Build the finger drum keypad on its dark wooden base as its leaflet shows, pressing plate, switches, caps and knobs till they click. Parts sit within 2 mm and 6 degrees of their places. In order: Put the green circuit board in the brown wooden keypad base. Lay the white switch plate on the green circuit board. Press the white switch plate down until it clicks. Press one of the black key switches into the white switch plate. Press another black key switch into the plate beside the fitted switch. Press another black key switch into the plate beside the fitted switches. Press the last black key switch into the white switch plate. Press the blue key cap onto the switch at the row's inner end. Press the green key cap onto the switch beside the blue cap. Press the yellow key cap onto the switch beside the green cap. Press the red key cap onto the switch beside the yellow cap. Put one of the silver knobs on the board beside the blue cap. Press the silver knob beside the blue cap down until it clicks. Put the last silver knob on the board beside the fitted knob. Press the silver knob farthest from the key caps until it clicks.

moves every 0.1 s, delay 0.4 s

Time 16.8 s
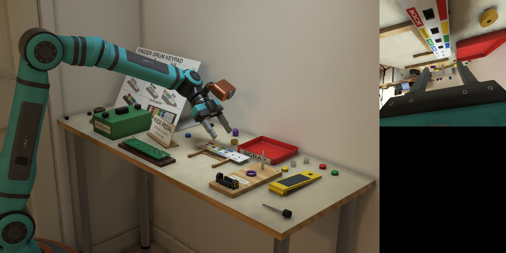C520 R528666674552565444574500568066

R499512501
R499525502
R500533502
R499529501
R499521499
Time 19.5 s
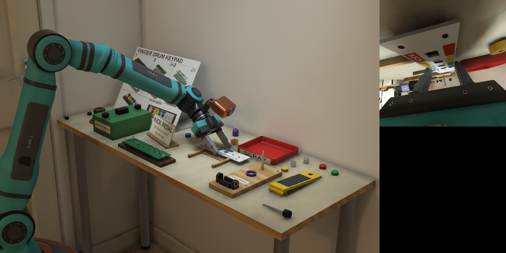C520 R529681675552564444573500568055

R463457496
R452462496500501500500
R445471496
R440481498
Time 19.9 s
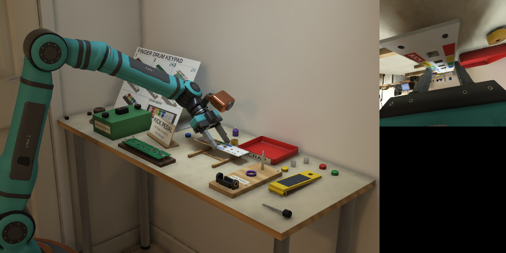C520 R526672674552564444573501568055

R438490500500501500500
R437497503
R437503504
R437508505500501501500
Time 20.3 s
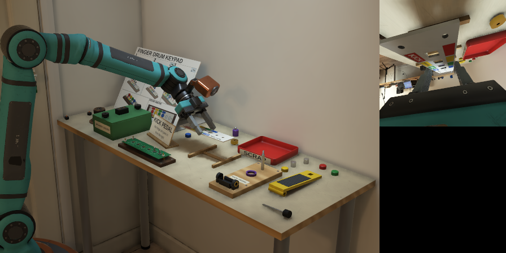C520 R509660673552564443574500568055

R438511505
R441514505
R446516505
R456517504
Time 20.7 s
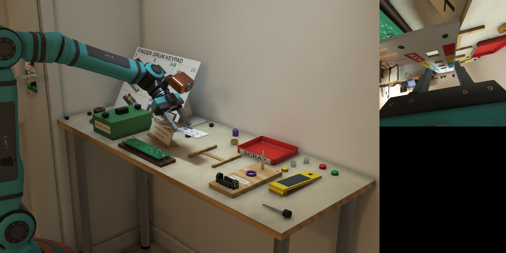C520 R487659674552564443574500567055

R468517503500501500500
R481514501
R490511500
R496506500
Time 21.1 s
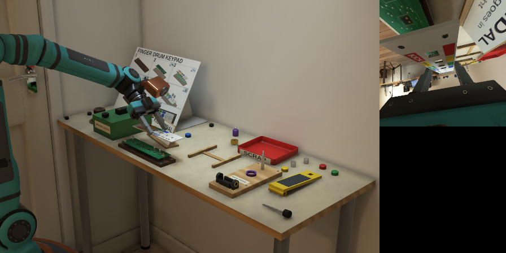C520 R469663676551564443575500567055

hold
hold
hold
R499500499501500500500
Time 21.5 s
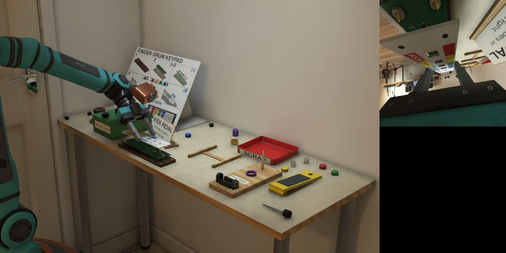C520 R460669677551564442575500566055

R499502499
R499504499
R500506499
R500506500
R500507500
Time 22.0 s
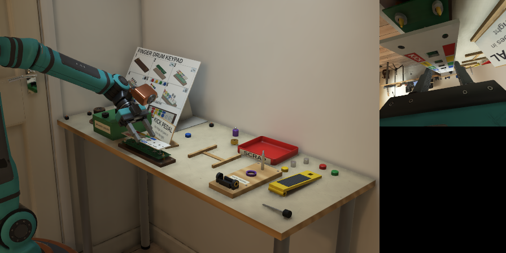C520 R460670677551564442575500566055

R499509500
R499512499
R499509499
hold
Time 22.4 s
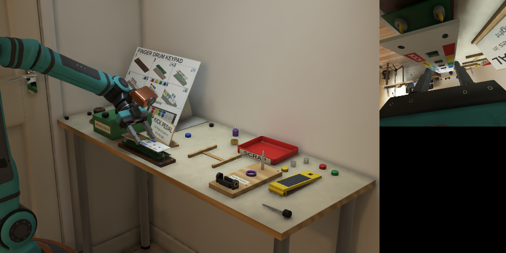C520 R460672677551564443575500566055

hold
hold
R499500500500500500511
hold
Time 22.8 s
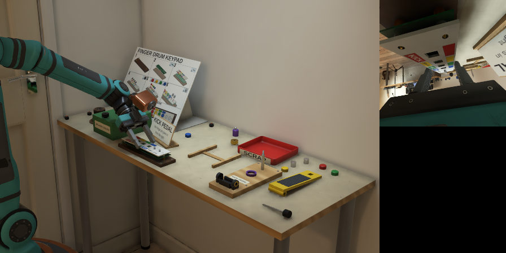C520 R460676677551564443575500566055

hold
hold
R500497499
R500493499
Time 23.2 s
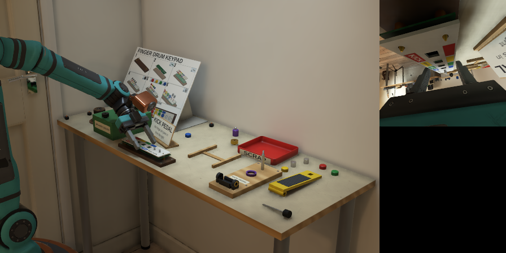C520 R460676677551564443575500566066

R499491499
R499490499
R499492499
hold
hold
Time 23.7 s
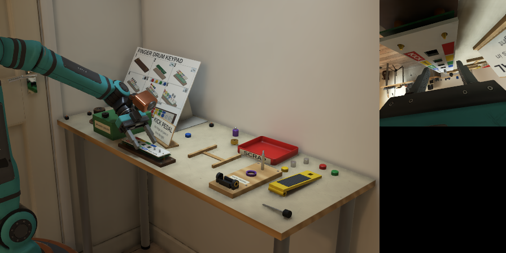C520 R460675677551564443575500566066

hold
R499499500501500500464
hold
hold
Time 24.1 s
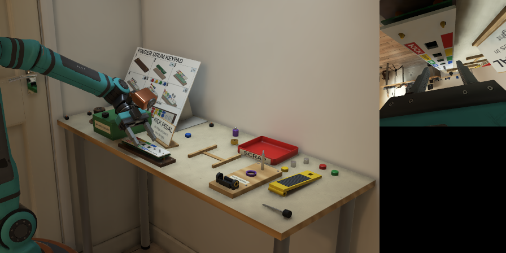C520 R460673676551564443575500566066

hold
hold
R500501499
R500504499
R500507499
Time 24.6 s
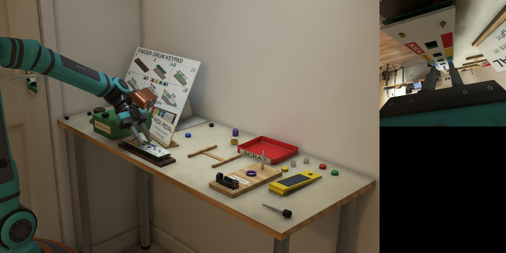C520 R460673677551565443575499566030

R500509498
R501510498
R501513497
R502513498
R501512498
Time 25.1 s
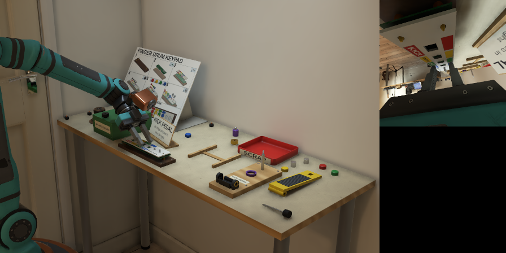C520 R460675676551565443575499566030

R501508499
R500503499
R500498499
R499493500
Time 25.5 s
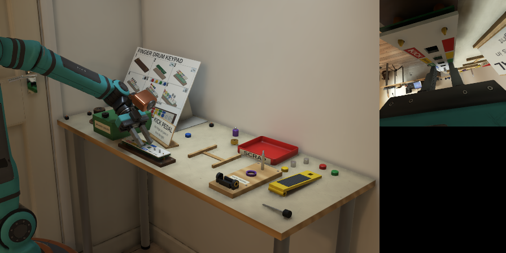C520 R460675676551564442575499566030

R499492500
hold
hold
hold
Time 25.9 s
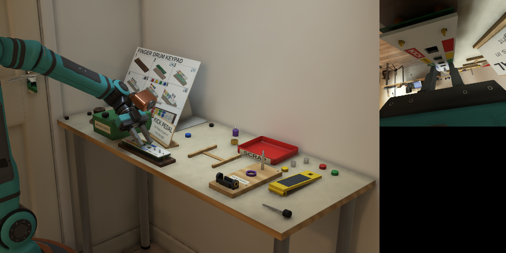C520 R460675676551564442575500566030

R500492500
R502485502500499500500
R507476508500495500500
R513473515500491500500
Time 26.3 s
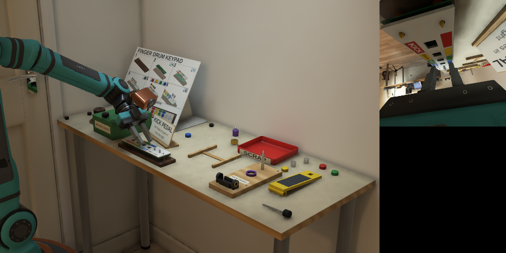C520 R460673677551565443575499566030

R520473523500485500500
R525477529500481499500
R527482530500478499500
R527487530500478499500
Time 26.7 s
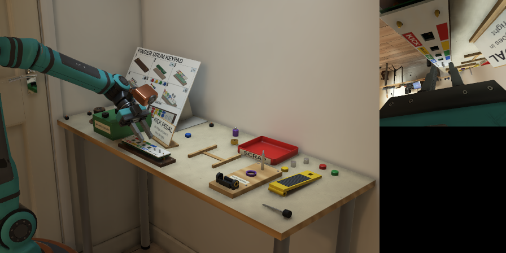C520 R461668678552565445573500569030

R526490528500478499500
R525493527500477499500
R523494525500477499500
R522495524500477500500
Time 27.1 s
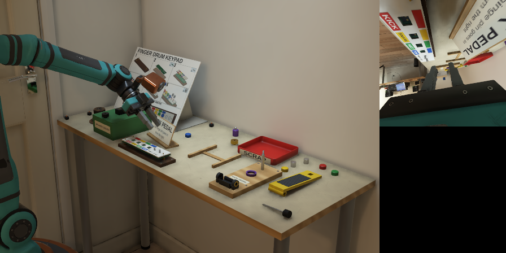C520 R470660688563565458556500583030

R522496524500478500500
R522497524501478499500
R521498524501478499500
R521499523501477499500
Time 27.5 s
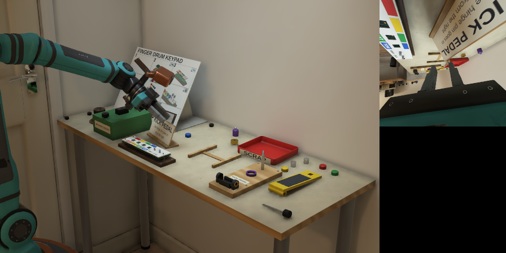C520 R479658698573564476531500595030

R520499523500477500500
R521500523501477500500
R520500524501478500500
R520501523501478500500
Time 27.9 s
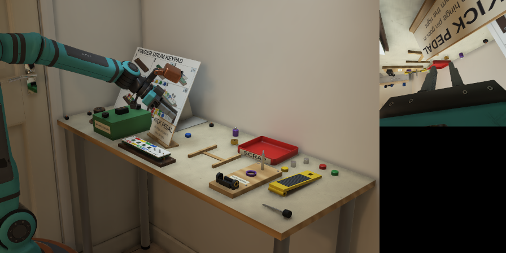C520 R487657706577564496505500600030

R519500523501479499500
R519500521501480499500
R517501519501482499500
R516500517500484499500
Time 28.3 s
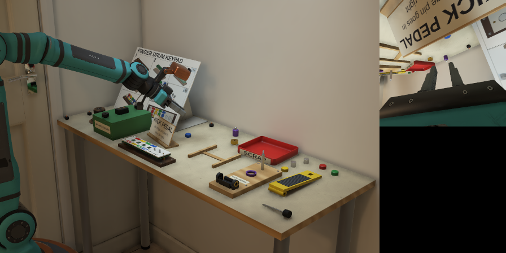C520 R494658714575565515480500598030

R514501517500486499500
R513501517500486500500
R514502518500486500500
R515503520501485500500
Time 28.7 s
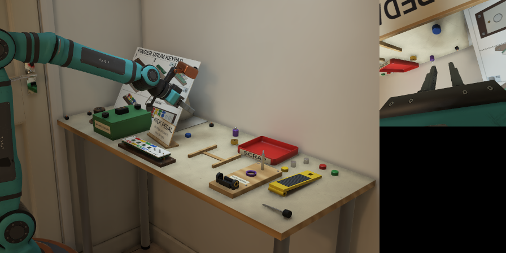C520 R502658723569564535455500589030

R519504524501483499500
R522506528501482499500
R525509533500481500500
R526511536500483500500
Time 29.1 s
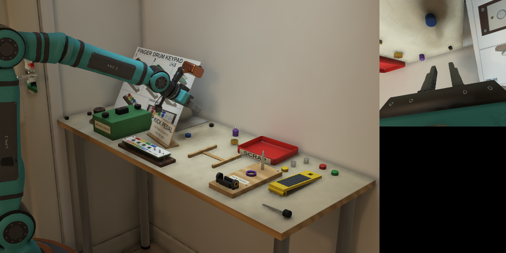C520 R507659729562564546440500580030

R524512533501488500500
R519511528
R512507519
R507504512
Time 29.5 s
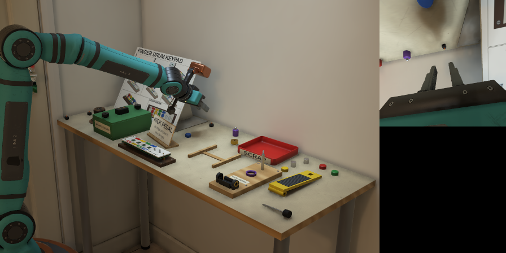C520 R515662739550564558424500566030

hold
hold
R499499500
hold
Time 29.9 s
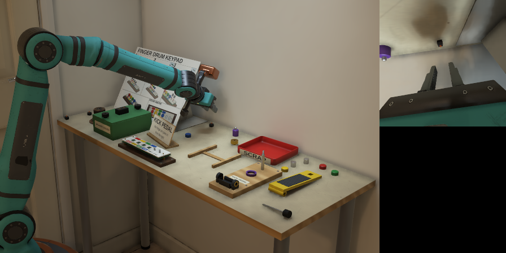C520 R522667748546564562420500560030

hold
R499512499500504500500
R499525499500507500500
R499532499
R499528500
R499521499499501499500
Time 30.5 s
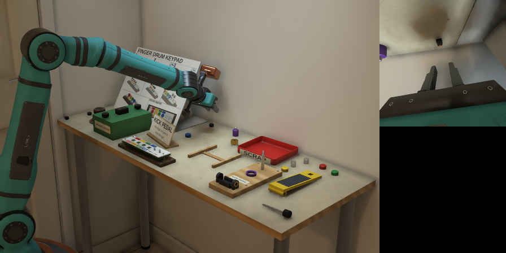C520 R523667749546563562420500560030

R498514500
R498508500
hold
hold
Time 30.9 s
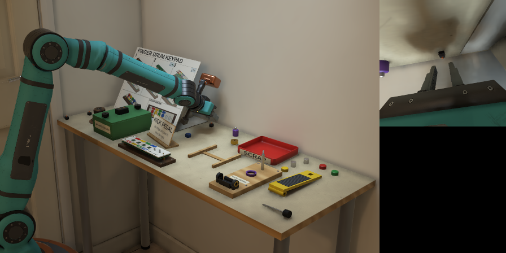C520 R523678749550563559424499564030

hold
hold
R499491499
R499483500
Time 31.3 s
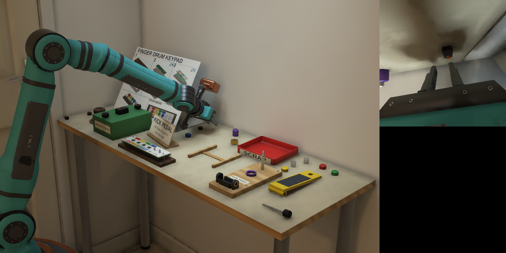C520 R523681749550564559424500565030

R499473500
R499469500
R499469499
R499473499
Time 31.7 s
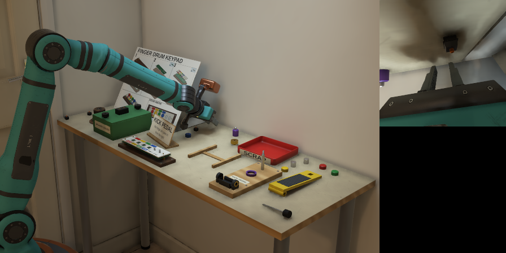C520 R523681749550564559424501565030

R499484500
hold
R499497500
hold
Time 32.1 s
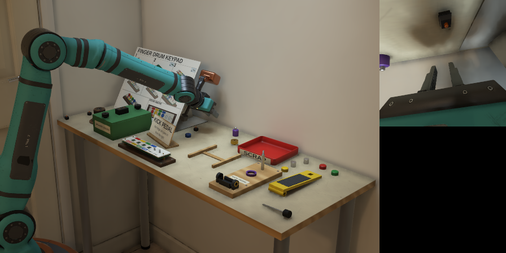C520 R523671749550564559424500565030

hold
hold
R498497498501498500500
R497495495501496500500
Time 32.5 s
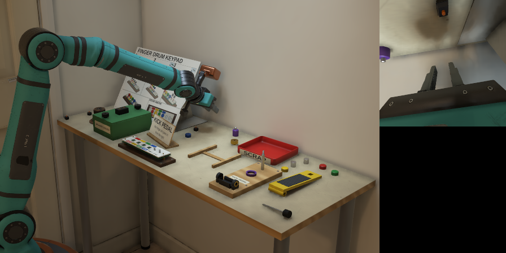C520 R523667749550564559424500565030

R497494492500492500500
R496494491500488500500
R495495490500484500500
R494495489501481500500
R493495490501479499500
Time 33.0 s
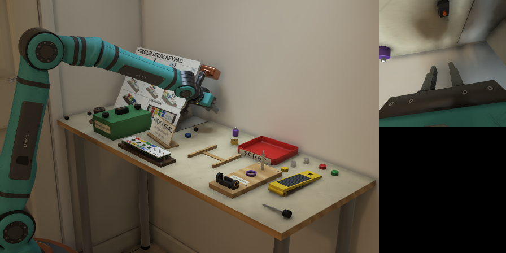C520 R523667748548563561422500563030

R493495491502478499500
R492496493501477500500
R492495493501478500500
R491496494501478500500
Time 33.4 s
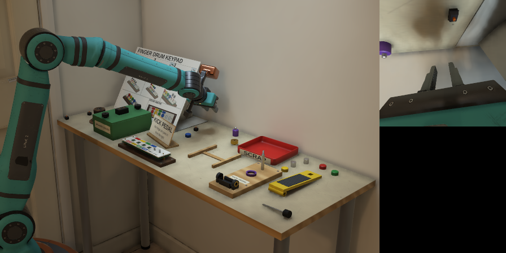C520 R521665745538563568413500549030

R490496494501478500500
R491497495501478501500
R491498494501478501500
R491499494501478500500
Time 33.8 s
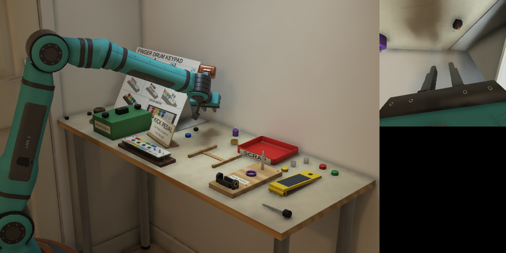C520 R519664742518562576403500523030

R491500494501477500500
R492500493501478501500
R492501493500478501500
R491502493500478501500
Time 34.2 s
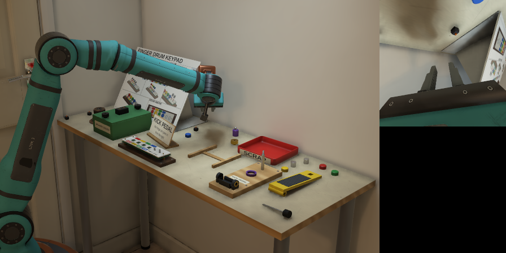C520 R516663740495561579400500493030

R490502495501478501500
R489502496501478501500
R488503498501478501500
R487502500500479500500
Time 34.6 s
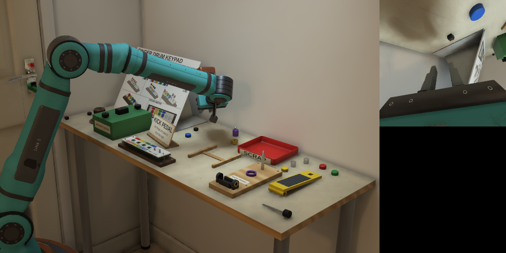C520 R513664737473560575406500466030

R487502502500480501500
R488501503500483501500
R489501504500487501500
R490501505
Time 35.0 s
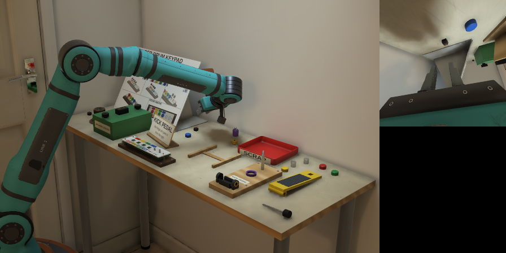C520 R510665736454559566418500442030

R491500505500497500500
R493499504
R496499502
hold
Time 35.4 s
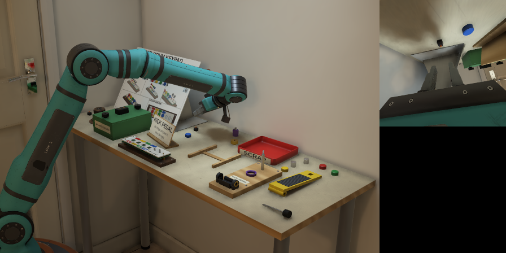C520 R506667737441559556431500428030

hold
R499512498
R499524497
R499532497
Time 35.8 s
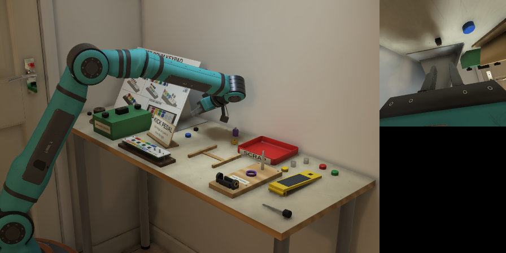C520 R504667738440559555432500427030

R499529498
R498521499
R498515500
R499507500
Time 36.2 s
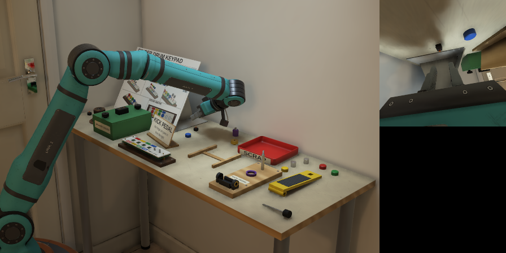C520 R504672738440559555432499427030

hold
hold
hold
hold
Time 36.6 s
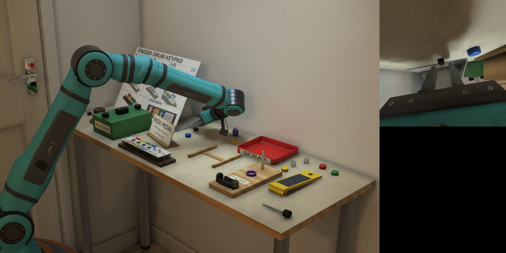C520 R504681738440559555432500427030

hold
hold
R498498500
hold
hold
R499498500501501500470
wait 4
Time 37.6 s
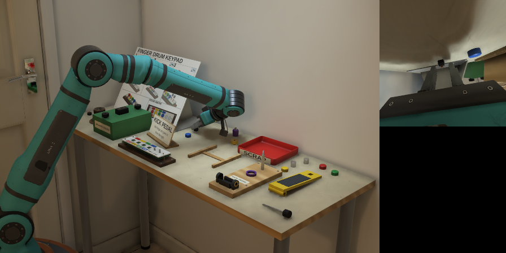C520 R504681738440559555432500427030

hold
R498492499
R497485498
R495474494500503499500
R493468489500508499500
R489465483500514500500
